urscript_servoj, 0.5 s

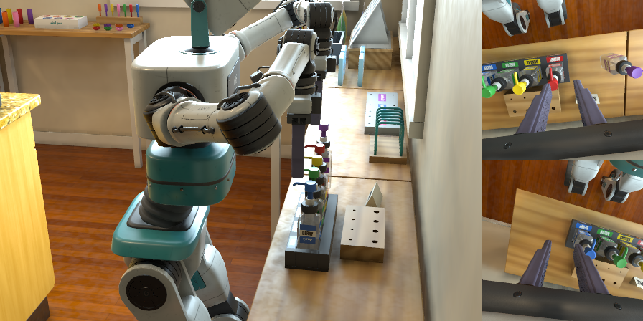R joints 113 53 -83 130 -63 100 77, 303 -191 269, 0 0 -100, -5 100 0, 40. L joints 114 42 -88 121 115 -95 78, 336 140 267, 0 -1 -100, 5 100 -1, 40. Torso joints 360. Base. Camera 350 -1473 815, -12 92 -38, 99 12 -2
servoj([1.9687, 0.9288, -1.4431, 2.2645, -1.0926, 1.7497, 1.3475]) # right
rq_move(176) # right
servoj([1.9961, 0.7293, -1.5339, 2.1168, 2.0125, -1.6665, 1.3666]) # left
rq_move(176) # left
set_torso([0.360])
set_base([0.000, 0.000, 0.0000])

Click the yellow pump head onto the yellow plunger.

servoj([1.9682, 0.9285, -1.4438, 2.2650, -1.0937, 1.7500, 1.3479]) # right
servoj([2.0195, 0.8874, -1.5513, 2.1658, 2.0198, -1.7115, 1.2634]) # left
set_base([0.000, 0.000, -0.0001])
